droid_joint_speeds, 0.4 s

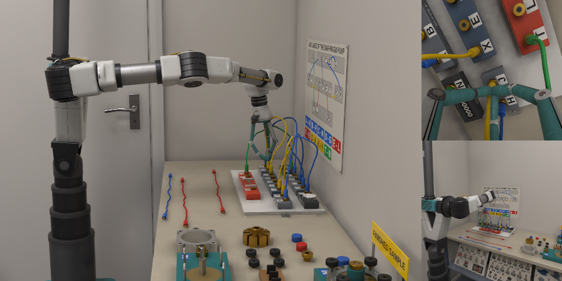R joints 101 4 -113 47 -75 71 97, 719 56 79, 16 1 -99, -56 83 -8, 0, tips 0 -5 198, 4 2 197, -3 5 198. Torso joints 310. Base. Camera 351 -1933 583, 8 97 -21, 100 -8 0

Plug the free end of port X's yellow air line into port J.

[0.04, 0.04, 0.00, 0.10, -0.01, 0.00, 0.05, 0.86, 0.000, -0.057, 0.011, 0.052, 0.031, 0.016, -0.065, 0.037, 0.017, 0.000, 0.000, 0.000, 0.000]
